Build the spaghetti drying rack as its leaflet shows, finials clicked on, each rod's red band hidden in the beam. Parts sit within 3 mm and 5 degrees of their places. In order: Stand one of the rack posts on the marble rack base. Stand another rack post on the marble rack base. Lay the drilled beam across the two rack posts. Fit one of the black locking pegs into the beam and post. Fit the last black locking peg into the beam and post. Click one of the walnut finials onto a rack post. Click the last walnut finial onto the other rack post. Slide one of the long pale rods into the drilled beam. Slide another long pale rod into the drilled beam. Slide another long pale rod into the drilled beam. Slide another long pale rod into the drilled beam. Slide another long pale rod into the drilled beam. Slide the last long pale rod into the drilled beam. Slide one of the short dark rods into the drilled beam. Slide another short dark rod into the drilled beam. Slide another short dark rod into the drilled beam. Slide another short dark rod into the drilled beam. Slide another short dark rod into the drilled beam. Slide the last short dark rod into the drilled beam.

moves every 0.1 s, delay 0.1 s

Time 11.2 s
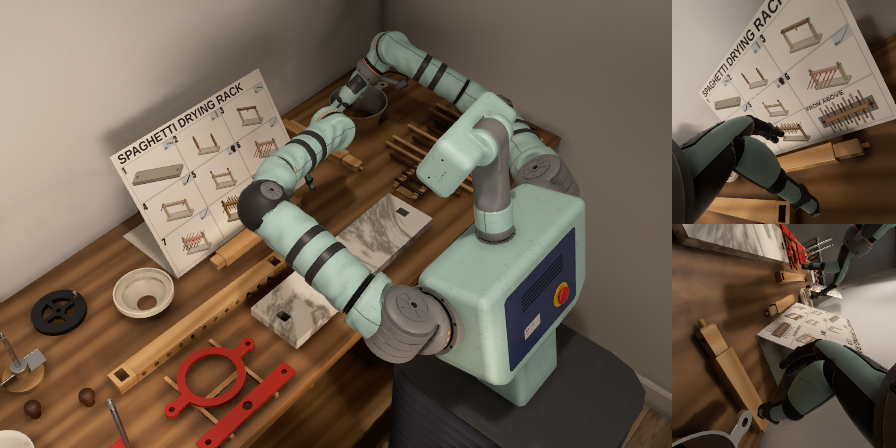C546 R496780618464589529436500423052t513507605i518572605m503572605e586761591 L473775549500600500598500481081t513510603i518411604m503410605e469721475

R472521497
R481528497
R489531497
R494526497
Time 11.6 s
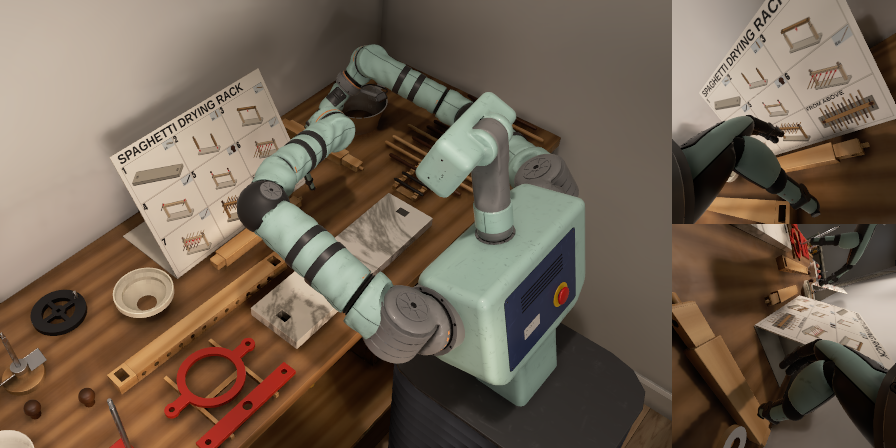C546 R487791617464588530436500423052t513507605i518572605m503572605e577765588 L473775549500600500598500481081t513510603i518411604m503410605e469721475

R496517497
R498508498
hold
hold
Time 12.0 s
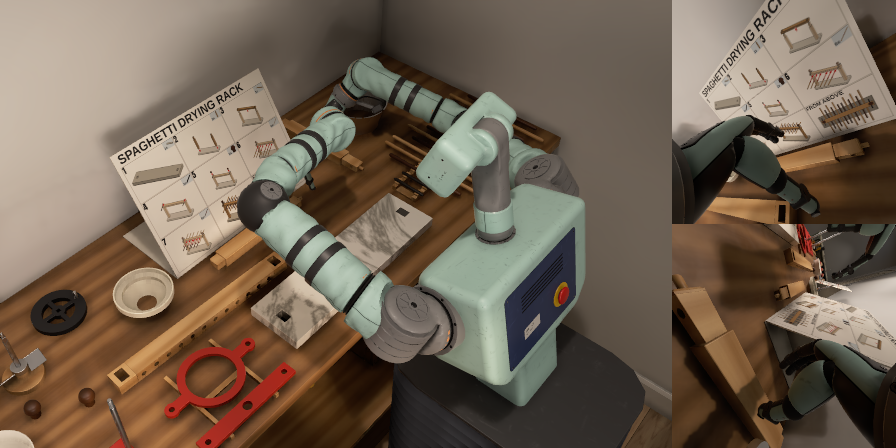C546 R485796617464588530436500423052t513507605i518572605m503572605e576767587 L473775549500600500598500481081t513510603i518411604m503410605e469721475

hold
R501499498
R502500499
R504507500
R505514501
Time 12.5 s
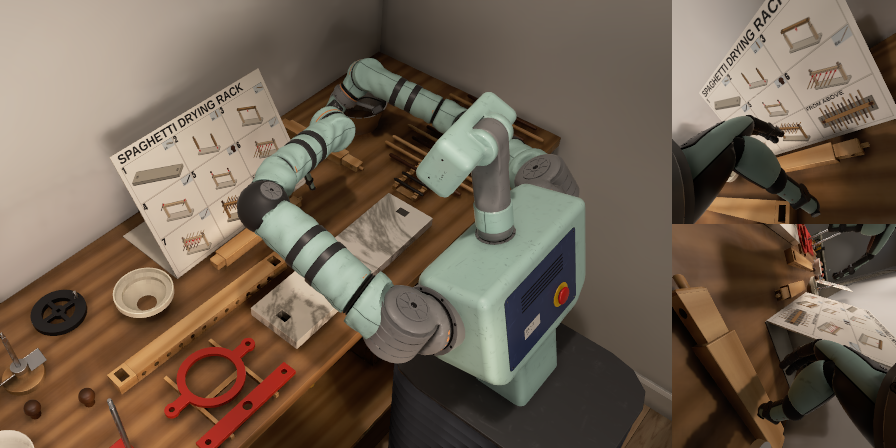C546 R486798617464588530436500424052t513507605i518572605m503572605e577768587 L473775549500600500598500481081t513510603i518411604m503410605e469721475

R504516501
R502513500
R500508497
R498504494
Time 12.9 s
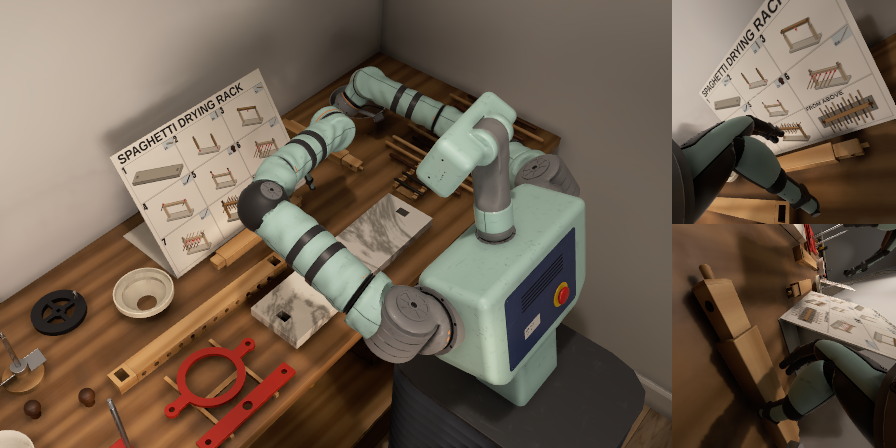C546 R487804618464588530436499424053t513507605i518572605m503572605e577771586 L473775549500600500598500481081t513510603i518411604m503410605e469721475

R496501492
R494499491
R494498492
R496498493
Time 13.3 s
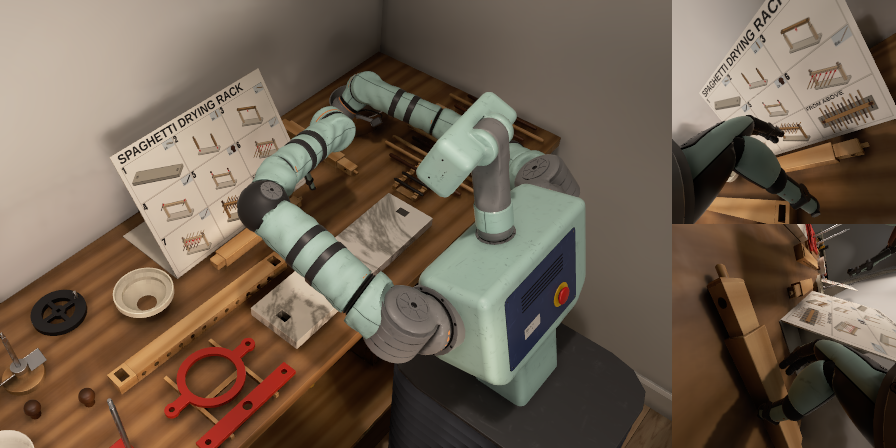C546 R485805615464588530436500424053t513506605i518572605m503572605e576772585 L473775549500600500598500481081t513510603i518411604m503410605e469721475

R498498495501500500500
Rt500501499
hold
hold
Rt500501500
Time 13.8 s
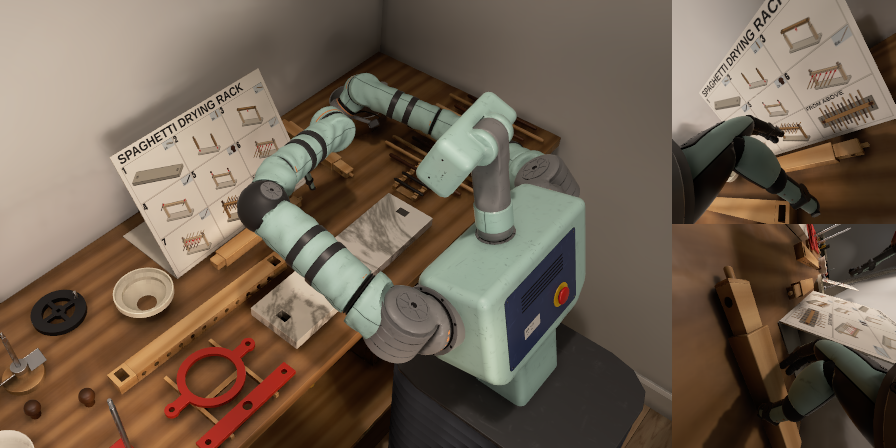C546 R484805614464588531436500424052t513507604i518572605m503572605e576772585 L473775549500600500598500481081t513510603i518411604m503410605e469721475

hold
R501497498
R502496497
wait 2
R501491500
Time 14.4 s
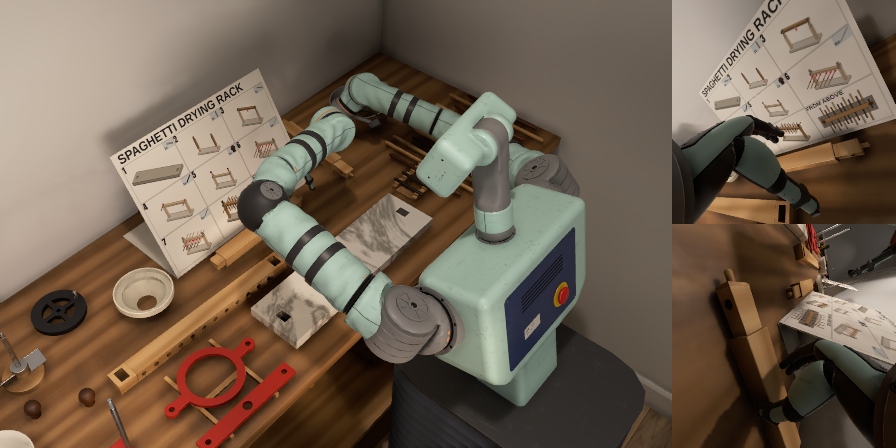C546 R484805614464588531435500424052t513507604i518572605m503572605e577772585 L473775549500600500598500481081t513510603i518411604m503410605e469721475

R502484501t500500501
R502479500
R502478500
R502482501
